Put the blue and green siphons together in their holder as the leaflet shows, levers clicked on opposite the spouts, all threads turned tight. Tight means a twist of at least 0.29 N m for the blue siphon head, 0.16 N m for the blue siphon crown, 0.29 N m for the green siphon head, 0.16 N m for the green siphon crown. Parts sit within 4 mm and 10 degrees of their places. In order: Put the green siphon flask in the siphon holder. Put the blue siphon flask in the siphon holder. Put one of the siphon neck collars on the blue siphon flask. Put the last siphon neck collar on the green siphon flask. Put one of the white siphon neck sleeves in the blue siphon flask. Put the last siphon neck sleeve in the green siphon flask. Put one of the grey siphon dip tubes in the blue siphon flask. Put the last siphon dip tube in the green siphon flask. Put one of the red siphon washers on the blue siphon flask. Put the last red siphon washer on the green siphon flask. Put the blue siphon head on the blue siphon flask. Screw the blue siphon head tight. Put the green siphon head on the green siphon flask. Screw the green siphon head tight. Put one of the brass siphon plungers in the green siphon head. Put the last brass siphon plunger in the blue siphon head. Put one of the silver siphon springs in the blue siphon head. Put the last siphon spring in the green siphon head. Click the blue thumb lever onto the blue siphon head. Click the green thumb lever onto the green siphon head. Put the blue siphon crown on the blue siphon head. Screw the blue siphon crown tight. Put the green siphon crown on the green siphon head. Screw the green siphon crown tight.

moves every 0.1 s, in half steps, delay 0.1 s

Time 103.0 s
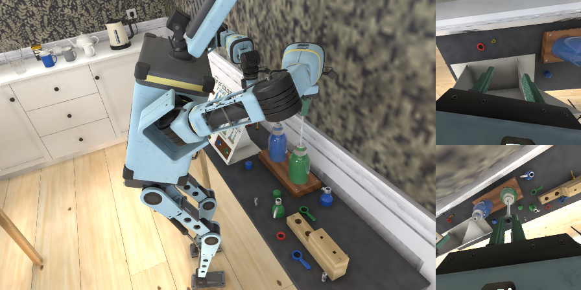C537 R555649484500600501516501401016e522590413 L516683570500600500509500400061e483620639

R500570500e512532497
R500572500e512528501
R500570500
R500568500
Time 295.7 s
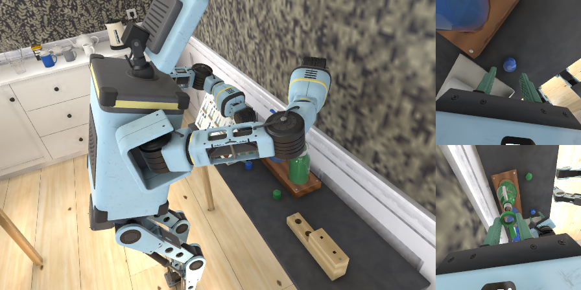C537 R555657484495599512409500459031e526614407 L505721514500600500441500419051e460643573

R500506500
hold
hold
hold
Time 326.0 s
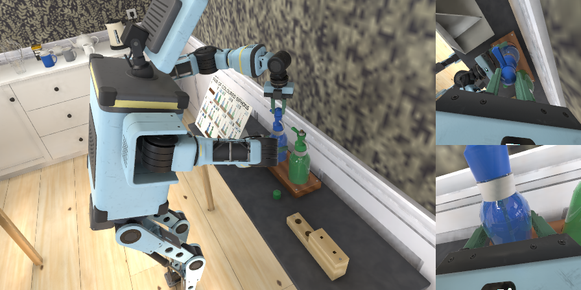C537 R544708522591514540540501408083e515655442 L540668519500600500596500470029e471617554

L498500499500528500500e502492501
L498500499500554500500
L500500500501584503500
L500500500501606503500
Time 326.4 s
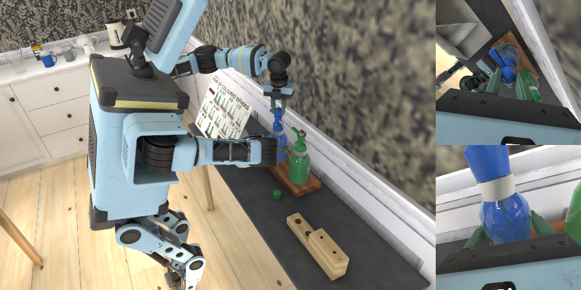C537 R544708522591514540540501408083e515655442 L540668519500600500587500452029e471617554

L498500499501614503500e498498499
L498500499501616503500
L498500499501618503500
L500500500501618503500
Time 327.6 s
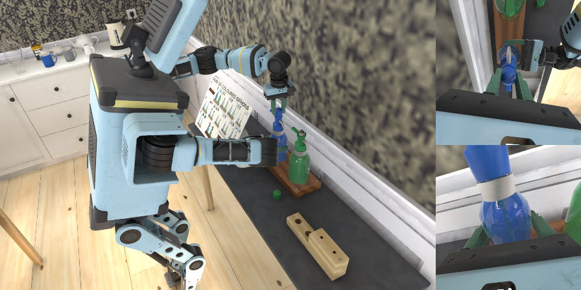C537 R544708522591514540540501408083e515655442 L540668519500600500400501491029e471618554

L499498502499616502500e502498501
L500498500501614503500
L500498500501592503500
L498498499501570503500
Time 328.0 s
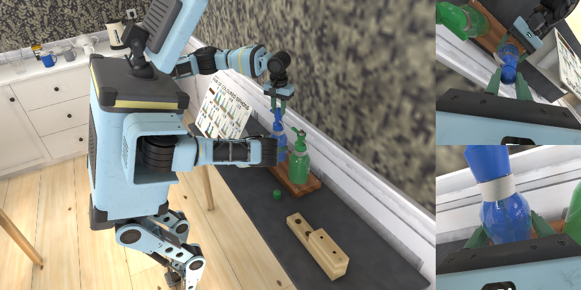C537 R544708522591514539540501408083e515655442 L540668519501600500428501569030e471618554

L498500499500556500500
L498500499500554500500e499494502
L500500500499552502500
L500500500502548501500
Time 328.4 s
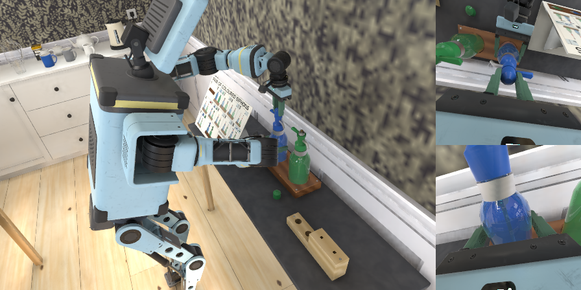C537 R544708522591514539540501408083e515655442 L540668519501600500466501594030e471618554

L498500499502532501500
hold
L500500500500506500500
L500500500500504500500
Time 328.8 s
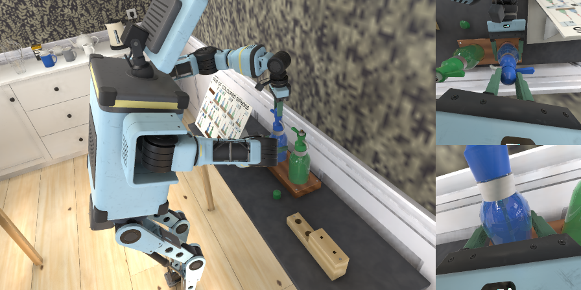C537 R544708522591514539539501408083e515655442 L540668519500600500487500599030e471618554

hold
R501500498500498500527 L500500500500502500519
hold
hold
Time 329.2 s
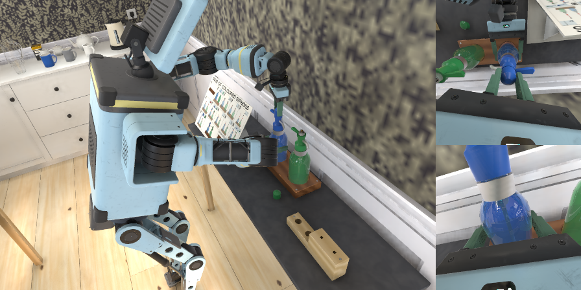C537 R544708522591514539539501408083e515655442 L540668519500600500488500599037e471618554

hold
hold
hold
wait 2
R487498494 L500484500
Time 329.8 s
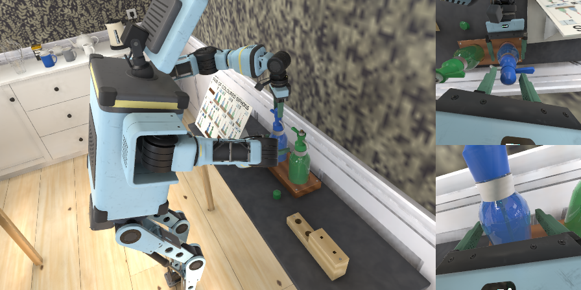C537 R544708522591514540540501408110e515655441 L540668519500600500489500599049e471618554

R472496490 L500464500500498500500
R448492479e501500498 L498436499500490500500
R434490471 L496416500500476500500
R436490472e497516488 L487416501500450500500
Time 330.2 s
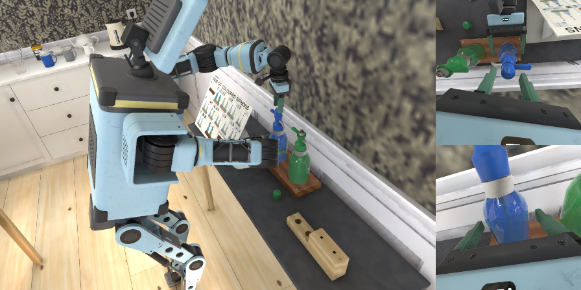C537 R538707520591514540540501408110e515655441 L540661519500600500485500599049e471615553

R451490478e495524481 L475430502500426500500e486454516
R473478486498500504500 L456462505500416500500e477456542
R490466489495496511500 L440494507500414500500e471472561
R503458473485490528500 L436522507500412500500e472496564
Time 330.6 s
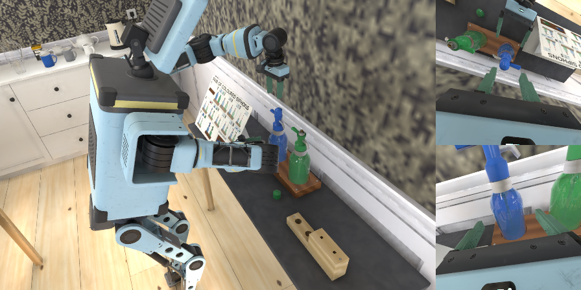C537 R527704515590516540541501409110e516657437 L534646519501600500442500581049e468605557

R510458452475482546460 L440538507500412500500e475508557
R512474429469476556460 L445548502500412500500e476512550
R510494413465474559460 L446554503500412500500e478514545
R508510407462476557462 L450552504498414499500e481514538
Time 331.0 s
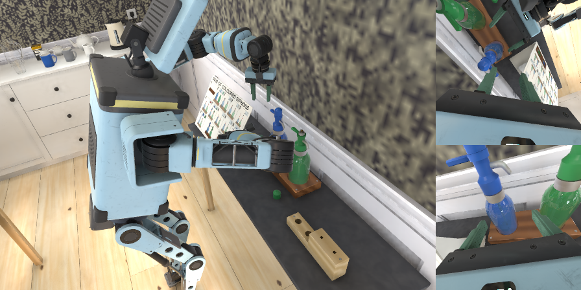C537 R528696505576547545551499414089e524641420 L521653521501600500404501529049e462605570

R505518408460476557500 L452552505498416499500e484516532
R505524408459476554500 L455550504500418500500e483514530
R505532408458478551500e487458435 L456552505500418500500e484514526
R506542411454478550500e490482463 L455550504500416500500e485512524
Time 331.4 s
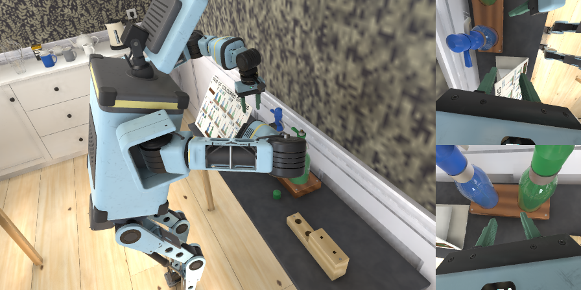C537 R530700485542583536566499425051e525622397 L511665521501600501405501468049e458608577

R505556415450476550500 L452552505498416499500e482514525
R502564435456478540500 L454552506498422499500e483516523
R498568460467484529500 L455550504500432500500
R497560477479492517500 L462542503500452500500
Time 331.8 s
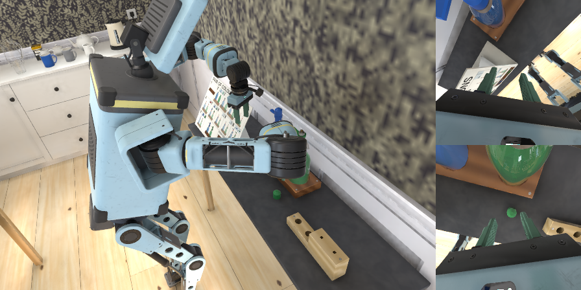C537 R531710468507599509578500438051e524620395 L501675522501600500441501419049e454611583

R500540489 L473528501500476500500
R501522498 L484516502
R500510500
R502504501
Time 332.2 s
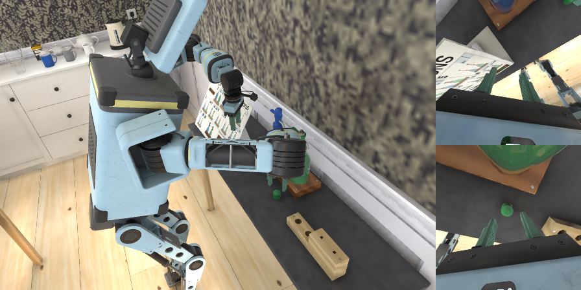C537 R530720465500600500581500441051e525625399 L495682523500600501461501408049e452614585

hold
hold
hold
hold
R499514502
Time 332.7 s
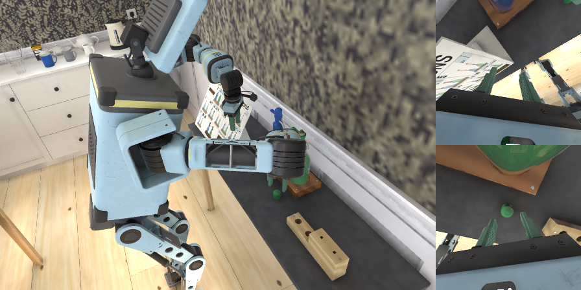C537 R531720465500600500580500441051e525625399 L495682523500600501460501408049e452614585

R498530504
R499544502
R499550502
R499544502
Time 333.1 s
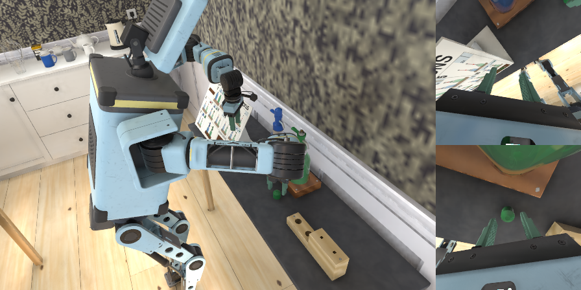C537 R530727466500600500580500441051e525629401 L495682523500600501460501408049e452614585

R500532500
R500516500
R498508499
hold
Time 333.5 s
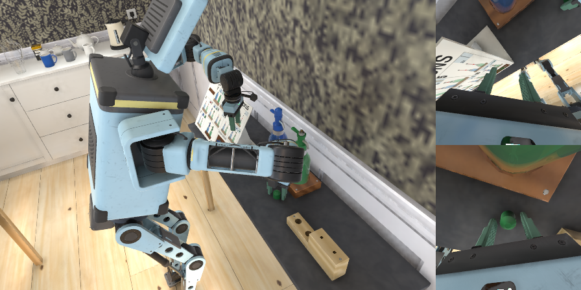C537 R530733466500600500580500441051e525633403 L495682523500600501460501408049e452614585

hold
R502500501500500500460
R502500501500500500460
R500500500500500500460
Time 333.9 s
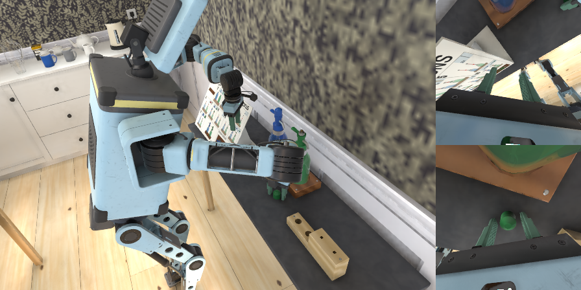C537 R530733466500600500580500441042e525634403 L495682523500600501460501408049e452614585

R498500499500500500465
hold
hold
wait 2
R502484501e503484499
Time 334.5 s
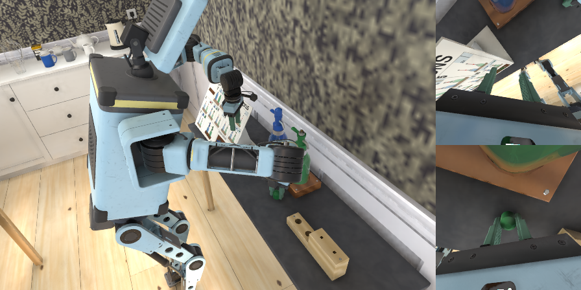C537 R530733466500600500580500441029e525634403 L495682523500600501460501408049e452614585

R502462501500494500500 L502500496
R501432503500478500500 L503502484498500499500
R501408503500458500500 L506504466496498494500
R504392502500438500500e497434477 L516510435491496476500e518504479
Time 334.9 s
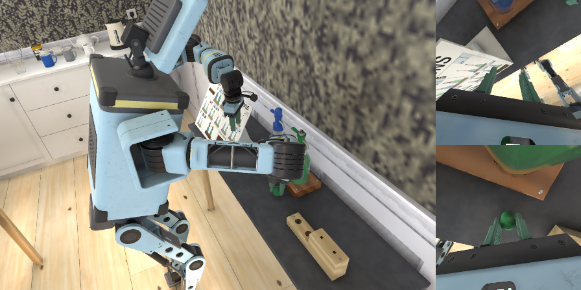C537 R530726466500600500584500446029e525628401 L495682521500600500460500408049e453614585

R504388502499424502500e495432481 L526514406484494458540e523508473
R505388504497418501500e493438486 L534514393480492447540
R508388506498418499500e491448485 L546514391477492442540
R514386508500416500500e489446486 L569512403475492437540
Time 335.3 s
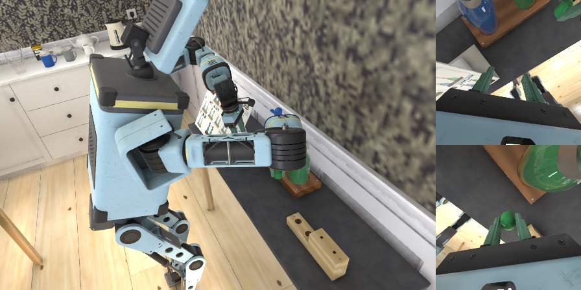C537 R531702467500600500600500496029e524615397 L500685504526596491465501406067e458616579

R516388509499416502500 L591512422475492437528
R521388516500416500500 L609508450478492436500
R527394518500418500500 L616510475480492437500
R535404524500422500500 L609520491482492437500
